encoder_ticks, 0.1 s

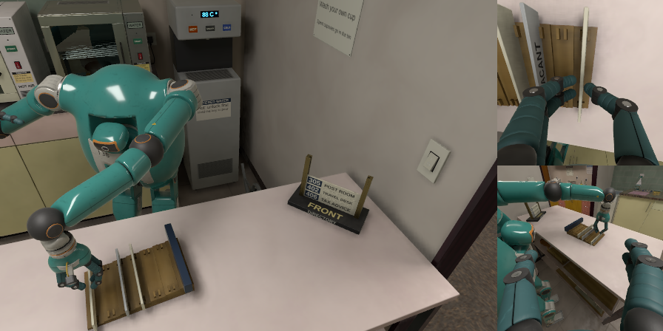R joints -1 56 52 132 128 -79 63, 276 -283 323, 41 86 -31, 91 -42 3, 126, tips 0 -75 146, 12 74 147, -12 74 147. L joints 95 16 -77 31 -91 90 -29, 598 65 74, -3 9 -100, 44 -89 -9, 10, tips 0 14 145, 12 -14 146, -12 -13 146. Torso joints 487. Base. Camera 1062 475 842, -80 0 -61, -3 100 4
2039,2690,2634,3545,3505,1147,2764,126,0,-75,146,12,74,147,-12,74,147,3132,2225,1170,2405,1017,3075,1717,10,0,14,145,12,-14,146,-12,-13,146,487,0,0,2048

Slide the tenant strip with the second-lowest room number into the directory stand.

2039,2690,2635,3545,3505,1147,2764,126,0,-75,146,12,74,147,-12,74,147,3114,2229,1168,2423,1015,3056,1726,11,0,14,145,12,-14,146,-12,-13,146,487,0,0,2048
